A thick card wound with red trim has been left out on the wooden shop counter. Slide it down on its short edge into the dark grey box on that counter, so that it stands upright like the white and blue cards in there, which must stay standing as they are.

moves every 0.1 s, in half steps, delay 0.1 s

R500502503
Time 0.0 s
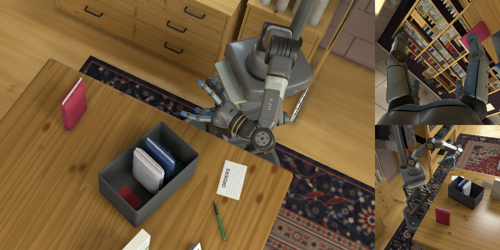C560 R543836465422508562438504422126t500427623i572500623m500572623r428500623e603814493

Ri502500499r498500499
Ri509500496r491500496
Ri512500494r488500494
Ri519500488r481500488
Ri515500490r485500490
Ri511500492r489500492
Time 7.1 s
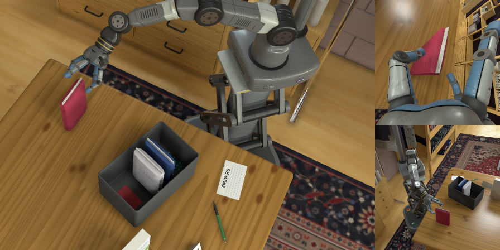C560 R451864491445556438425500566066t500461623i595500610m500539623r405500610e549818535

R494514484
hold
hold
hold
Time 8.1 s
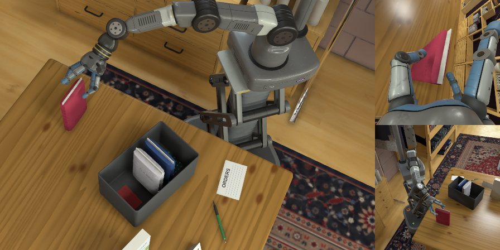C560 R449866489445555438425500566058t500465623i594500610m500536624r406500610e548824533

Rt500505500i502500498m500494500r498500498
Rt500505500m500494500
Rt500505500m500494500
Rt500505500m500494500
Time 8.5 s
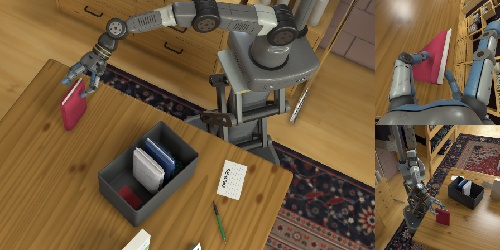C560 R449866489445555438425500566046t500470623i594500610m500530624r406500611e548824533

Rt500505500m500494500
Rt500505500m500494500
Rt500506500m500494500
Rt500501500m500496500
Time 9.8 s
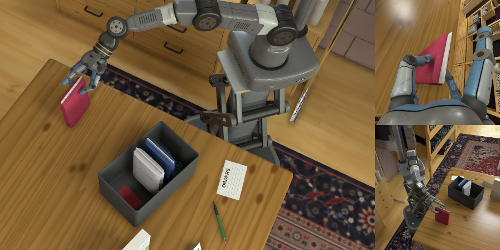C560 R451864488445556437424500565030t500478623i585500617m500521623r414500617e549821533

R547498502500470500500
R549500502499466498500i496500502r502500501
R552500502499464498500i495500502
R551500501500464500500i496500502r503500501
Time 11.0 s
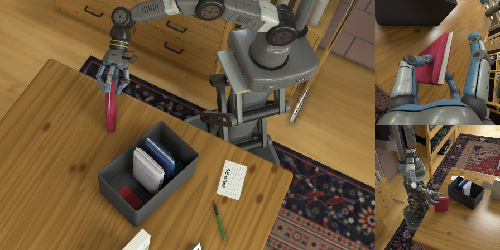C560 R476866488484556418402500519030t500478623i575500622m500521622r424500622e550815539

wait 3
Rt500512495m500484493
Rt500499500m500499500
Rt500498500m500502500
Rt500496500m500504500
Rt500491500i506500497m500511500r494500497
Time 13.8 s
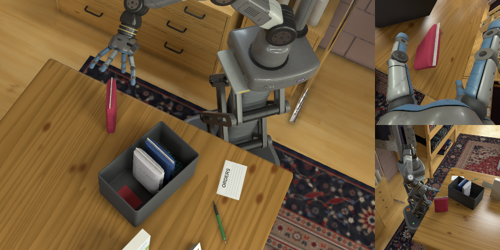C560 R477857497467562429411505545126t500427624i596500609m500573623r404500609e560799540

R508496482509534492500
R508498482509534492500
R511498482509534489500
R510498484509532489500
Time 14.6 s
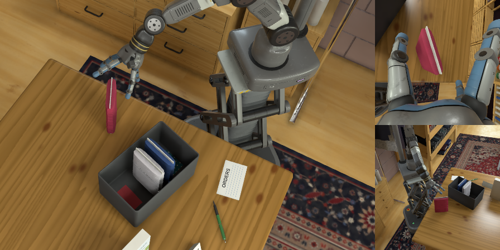C560 R480856490449575459445508583126t500427624i596500609m500573623r404500609e571790531

R507498486506528492500
R507498486506530492500
R507498486509532492500
R505496485509534492500
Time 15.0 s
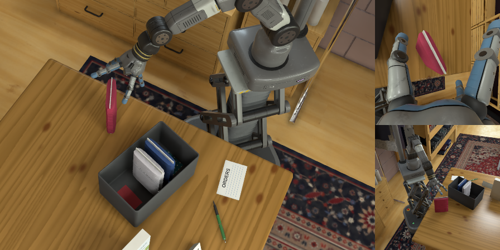C560 R481855487446580474464507593126t500427624i596500609m500573623r404500609e572790526

R505496485509536492500
R505496485508534493500
R505498488508528493500
R505498488506522495500
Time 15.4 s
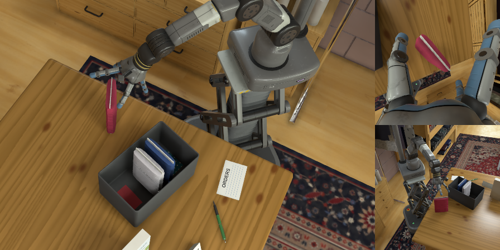C560 R483854484447585492489502599126t500427624i596500609m500573623r404500609e571793520

R505498488503514497500
R506500492502508499500
R505500496
hold
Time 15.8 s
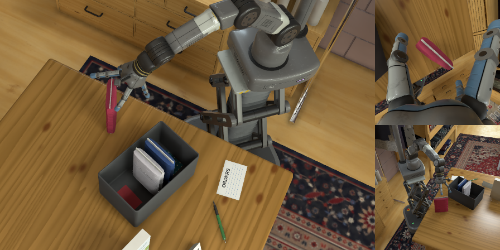C560 R484853481449586501501500600126t500427624i596500609m500573623r404500609e570796516

hold
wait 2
R500502503
hold
R500502503
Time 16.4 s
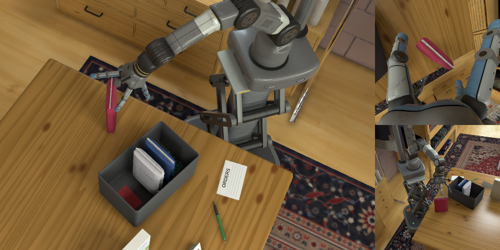C560 R484853481449586501501499600126t500427624i596500609m500573623r404500609e570796516

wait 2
R501502502
hold
R500508503
R497514503
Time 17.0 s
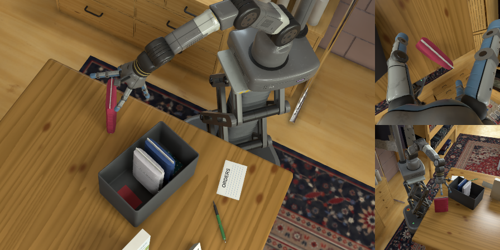C560 R483853481449586501501499600126t500427624i596500609m500573623r404500609e570796516

R493522504499498498500
R488530505
R484540506499498498500
R483544504
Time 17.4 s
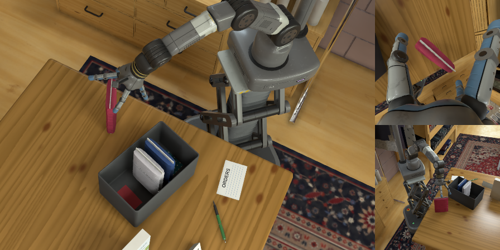C560 R482858482450587500500500600126t500427624i596500609m500573623r404500609e568798516

R483538504
R486530502
R490522501
R493516501
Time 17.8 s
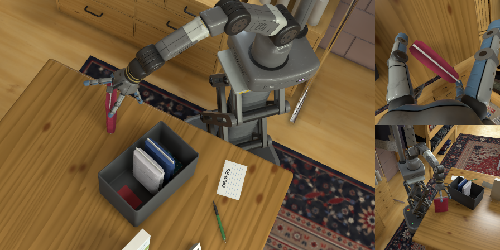C560 R478865483451587500499500600126t500427624i596500609m500573623r404500609e564803515

Rt500501500
R500506503
hold
hold
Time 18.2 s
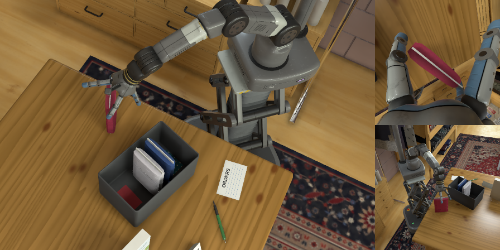C560 R477867482450587499499500600126t500426623i596500609m500573623r404500609e563805515

Rm500495500
hold
Rm500495500
Rm500496499
Rm500496500
Rm500496500
Rm500495500
Rm500495500
Rm500495500
Rm500495500
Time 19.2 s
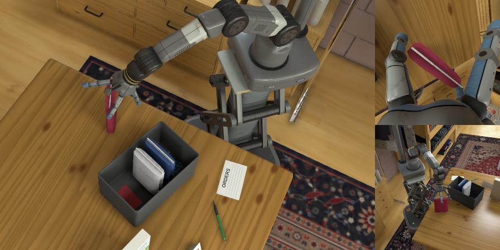C560 R477867482450587499499500600120t500427623i596500609m500560623r404500609e563805515

Rt500504502m500495501
Rt500513504i498500502m500484501r502500502
Rt500521505i495500504m500473500r505500504
Rt500522504i493500505m500468498r507500505
R501502502t500517503i494500505m500466498r506500505
R501492502t500512502i495500504m500465497r505500504
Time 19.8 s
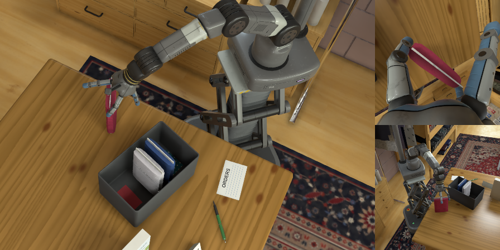C560 R477867482450587499499500600110t500435625i593500611m500558623r407500611e563805515

R500478500t500509502i494500504m500468498r506500504
R504458499498498501500
R514438498500494500500i496500503r504500503
R529422493500484500500i495500503r505500503
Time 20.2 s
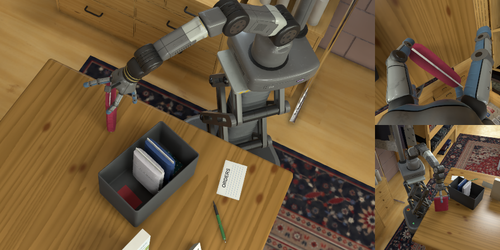C560 R477862482450587499499500600107t500438626i585500617m500558623r415500617e564803515

R543414489500476500500t500511502m500466497
R552410487499470498500i499500501m500467497r501500501
R553410485499468498500i499500500m500466497r501500500
R558416478500468500500m500469498
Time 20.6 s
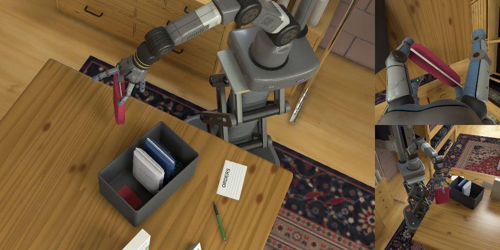C560 R485844480451587491482500598107t500437625i581500620m500557624r419500620e572793519

R562422470500466500500i500500499m500468497r500500499
R565430459499466498500i498500501r502500501
R569440451499466498500i496500502m500469498r504500502
R571454441499466498500
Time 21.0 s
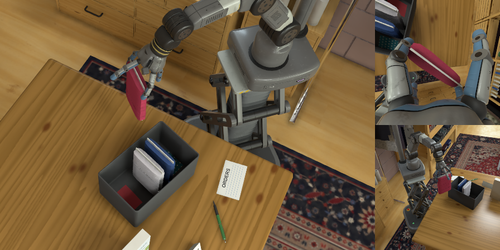C560 R498826473455587479458500591106t500437625i580500619m500557624r420500620e581786521

R573466434499468498500
R570480428500468500500
R567492428500470500500
R557500437500478500500
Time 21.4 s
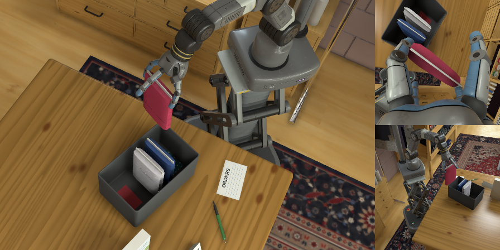C560 R514818458461587468437500577106t500438625i577500622m500557624r423500622e587784519

R545502448499486498500
R532502464499492498500
R520502480
R509502492
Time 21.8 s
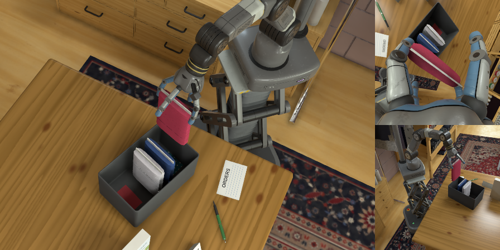C560 R525818445466587464428500569106t500438625i576500622m500557624r424500622e589785515

hold
hold
hold
hold
R502510499
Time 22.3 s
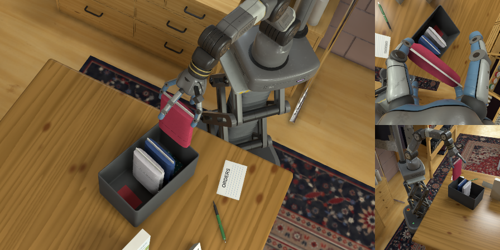C560 R526818444466587464427500569106t500438625i576500622m500557624r424500622e589785515

R500524497501502502500
R502542496504504502500
R502556496504504502500
R502570499
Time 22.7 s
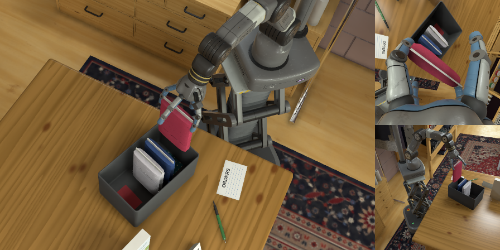C560 R526824443465587466429498570106t500438625i576500622m500557624r424500622e589785514

R501580502
R501582504
R501584504
R500584503
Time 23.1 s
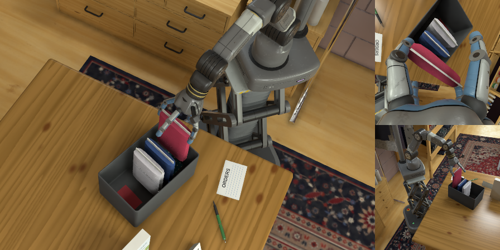C560 R526842443464587467429498571106t500438625i576500622m500557624r424500622e590785514

R501582502
R501574502
R500562503
R501548504
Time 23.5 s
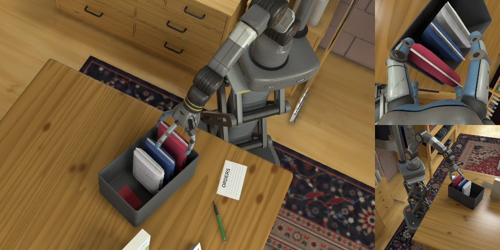C560 R526857442464587467429498571106t500438625i576500622m500557624r424500622e588787511

R501536504
R501524502
R501518502
Rt500510502i499500500m500468497r501500500
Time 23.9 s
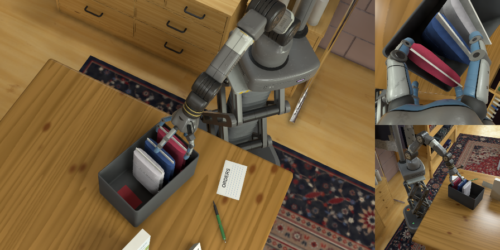C560 R526866443464587467429498571106t500438625i576500622m500557624r424500622e586789509

Rm500466497
Rm500468497
hold
R498504501t500507502m500475499
Rt500502501m500492501
Rt500499500m500501500
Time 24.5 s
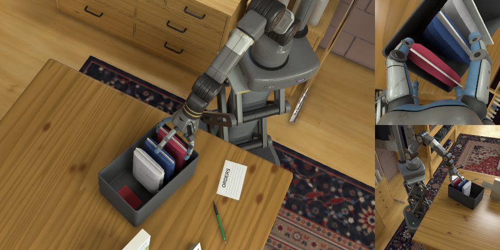C560 R526866443464587467429498571106t500437625i576500622m500557624r425500622e586789509

Rt500498500m500503500
Rt500497501m500504501
Rt500494500i505500498m500513500r490500495
Rt500494499i511500494m500514499r486500492
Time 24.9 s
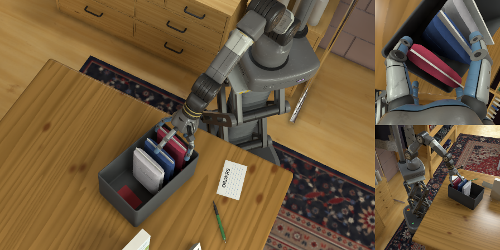C560 R526867443464587467429498571113t500434625i576500621m500561624r425500622e586789509

Rt500495498i516500490m500511498r488500493
R501502502i513500491m500504499r489500492
R503494503t500498499i509500493r492500494
R508482506i506500495m500497501r494500495
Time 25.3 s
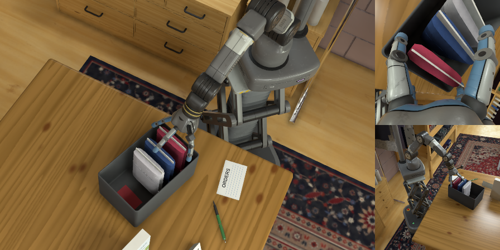C560 R526866443464587467429498571126t500426623i588500615m500579621r413500615e586789509

R513462512t500501500m500495502r496500497
R519444518t500502501m500495502r497500498
R521426521m500497501
R523418523
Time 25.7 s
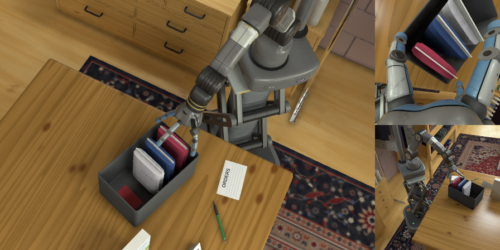C560 R528858445464587466429498571126t500426623i595500609m500575623r404500609e589785513

R521424521t500501500
R516436518
R511454512
R507472508
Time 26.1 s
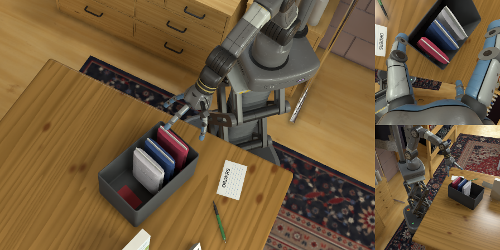C560 R533843449464587466429498571126t500427623i596500609m500573623r404500609e596780521

R504488505
R500498503
hold
hold
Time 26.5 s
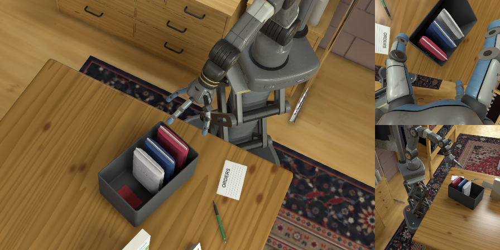C560 R534837450464587467429498571126t500428623i596500609m500573623r404500609e597779522

hold
hold
hold
hold
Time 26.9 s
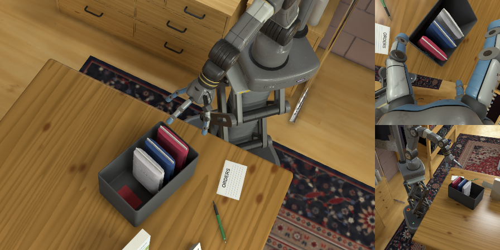C560 R534837450464587467429498571126t500428623i596500609m500573623r404500609e597779522

hold
hold
hold
hold
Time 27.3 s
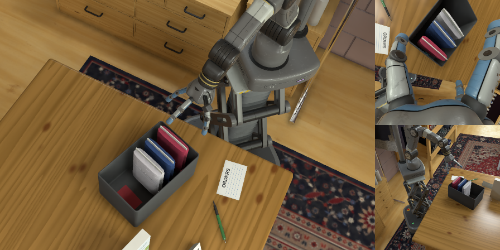C560 R534837450464587467429498571126t500428623i596500609m500573623r404500609e597779522

done
